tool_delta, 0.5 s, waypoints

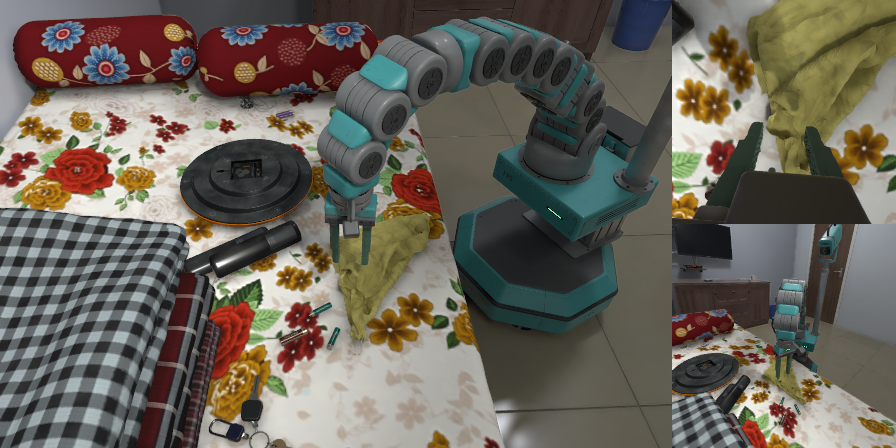R 21 694 622, 1 100 1, 99 0 -11, 40. Camera 771, -1 70 71, 100 1 0

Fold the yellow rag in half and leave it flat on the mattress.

R525509528500499545495
